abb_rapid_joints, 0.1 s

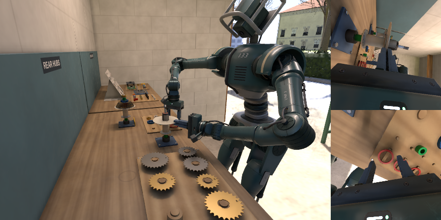R joints 86 47 -108 116 78 -72 26, 384 -181 49, 1 0 -100, 71 -71 0, 55. L joints 45 49 -93 116 -75 -32 35, 430 29 114, 67 -74 0, -1 0 100, 3. Torso joints 465. Base. Camera 682 866 453, -22 -93 -30, -97 24 -2
T_ROB_R: MoveAbsJ [86.4,47.5,-108.5,116.4,77.7,-72.0,26.1], vmax, fine, tool0;
T_ROB_R: g_MoveTo 54.8;
T_ROB_L: MoveAbsJ [45.5,49.3,-93.0,116.4,-74.7,-32.4,34.6], vmax, fine, tool0;
T_ROB_L: g_MoveTo 2.7;
Set_torso [465.1];
Set_base [0.0,0.0,0.0];

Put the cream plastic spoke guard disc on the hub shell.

T_ROB_L: MoveAbsJ [45.5,49.3,-93.0,116.4,-74.6,-32.3,34.4], vmax, fine, tool0;
T_ROB_L: g_MoveTo 13.1;
